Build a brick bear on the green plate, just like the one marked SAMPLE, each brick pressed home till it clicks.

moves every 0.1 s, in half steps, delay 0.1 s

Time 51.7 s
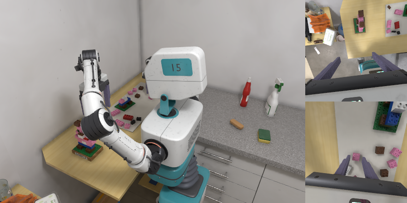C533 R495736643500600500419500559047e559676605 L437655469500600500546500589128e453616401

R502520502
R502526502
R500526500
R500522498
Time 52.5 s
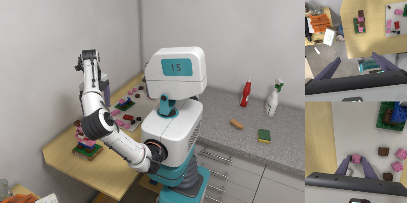C533 R495743643500600500420500559044e560677605 L437655469500600500546500589128e453616401

R500500500500500500467
hold
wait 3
R486480495
R466462489
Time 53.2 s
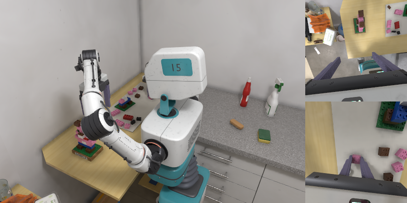C533 R495743643500600500420500559030e560678605 L437655469500600500546500589128e453616401

R433454475e448476504
R403454464
R389454460
R386458458
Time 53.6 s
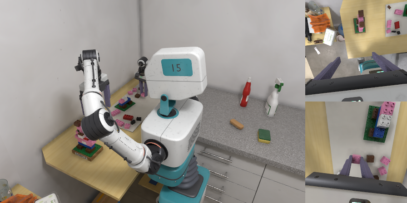C533 R478733637501600500420501559030e549673605 L437655469500600500546500589128e454616401

R386462458
R391472460
R425500473
R462526487
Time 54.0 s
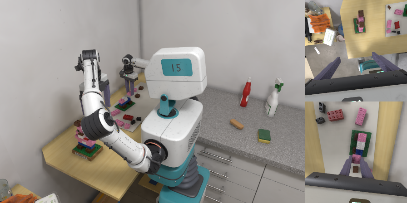C533 R455726627501600500419501559030e526669602 L437655469500600500546500589128e454616401

R488524498
hold
hold
R502500500500498500500
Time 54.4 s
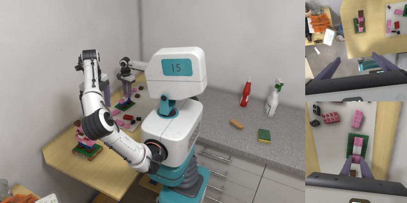C533 R452730627500600500420500559030e522670601 L437655469500600500546500589128e454616401

hold
R500500500
hold
R498500496
R496502494
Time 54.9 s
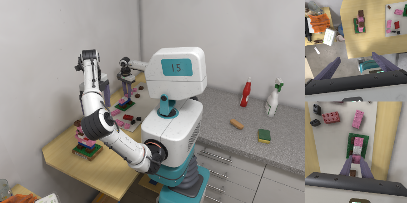C533 R452730627500600500419500559030e522670601 L437655469500600500546500589128e454616401

R496504494
R498504498
R500506500
R502506500
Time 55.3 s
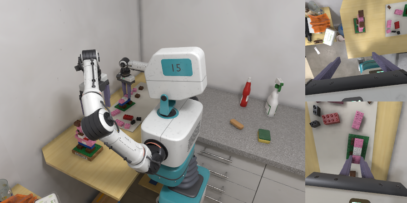C533 R451730626500600500419500559030e522670601 L437655469500600500546500589128e454616401

R502508500
R500512500
R502524500498500498500
R506536502
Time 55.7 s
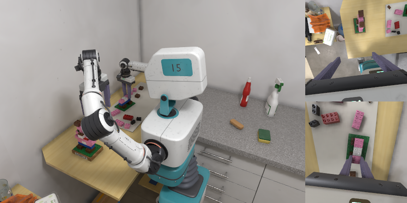C533 R451732626500600500419500559030e522671601 L437655469500600500546500589128e453616401

R506534502498500496500
R506534502
hold
hold
R502518502498500498500
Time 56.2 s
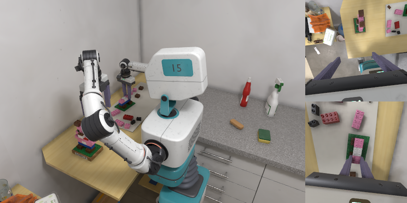C533 R451732626500600500419500559030e521671601 L438655468500600501546500589128e453616401

R500502500500500500510
R500500500
hold
hold
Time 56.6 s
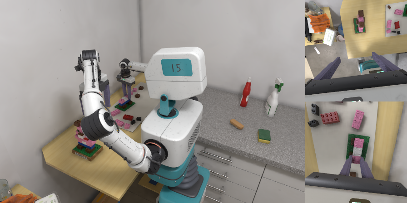C533 R451732626500600500419500559030e522671601 L437655469500600500546500589128e454616401

hold
hold
R498494500
R498476498
R496456492500502500507
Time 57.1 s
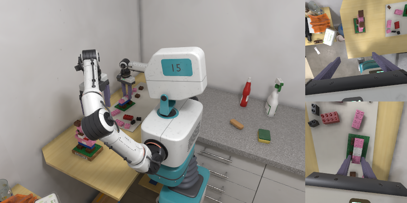C533 R451732626500600500419500559040e522671601 L437655469500600500546500589128e454616401

R479454461500506500500
R457464428500510500500e473474485
R446488406500514500500
R442508400500516500500
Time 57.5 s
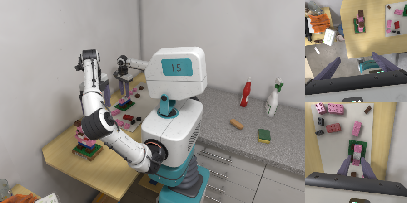C533 R447723617500600500422500562046e519666599 L437655469500600500546500589128e454616401

R446532406500516500500
R453548418500514500500
R470554447500510500500
R487550475498506500500
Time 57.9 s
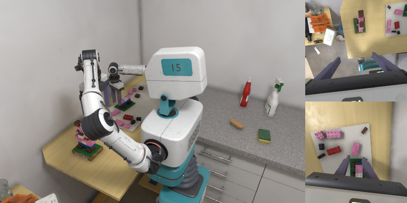C533 R435729597500600501430500571047e510667595 L437655469500600500546500589128e453616401

R496532494
R500510500500500502500
R500500500
hold
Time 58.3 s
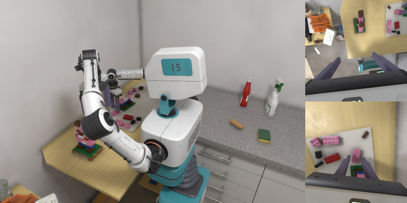C533 R433736594500600500431500573047e508671594 L437655469500600500546500589128e453616401

R500502500
R500510500
R502518500
R502526500
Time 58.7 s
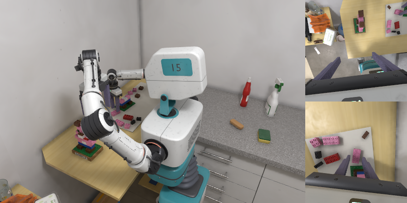C533 R433737594500600500431500573047e508671595 L437655469500600500546500589128e453616401

R500528502
R500524500
R500516500500500500460
R500508500500500500460
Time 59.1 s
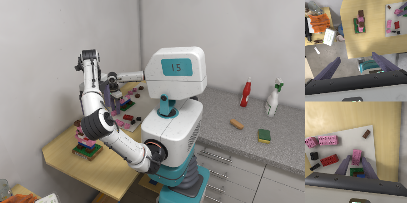C533 R433742594500600500431500573047e509673595 L437655469500600500546500589128e453616401

R500504500500500500460
R500502500500500500460
R500502500
hold
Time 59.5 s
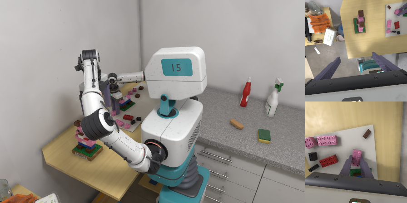C533 R434743594500600500431500573030e509674595 L437655469500600500546500589128e453616401

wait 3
R500476500500498500500
R502446504500496500500
R509416522500490500500
R520404543500484500500
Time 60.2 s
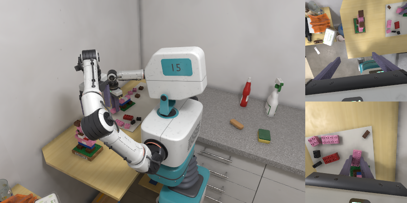C533 R434736595500600500430500571030e509672595 L437655469500600500546500589128e453616401

R533418571500480500500
R541450588500480498500
R533494571500486498500
R520526541500492500500
